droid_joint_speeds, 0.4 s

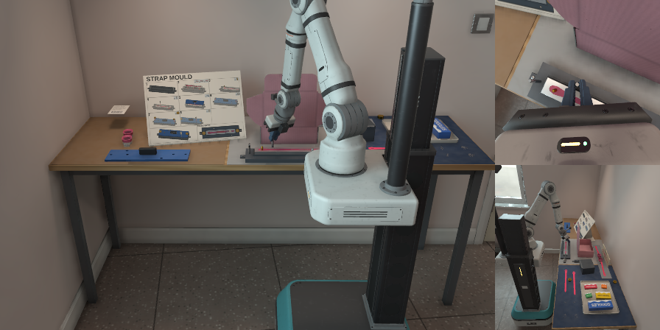R joints 60 29 142 0 -20 0, 271 -371 74, 24 -41 -88, -87 -50 0, 8. Torso joints 490. Base. Camera 316 1377 839, 3 -89 -45, -100 -3 -1

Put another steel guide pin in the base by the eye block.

[-0.01, 0.03, 0.01, 0.04, -0.07, -0.03, 1.00, 0.000, 0.000, 0.000, 0.000]
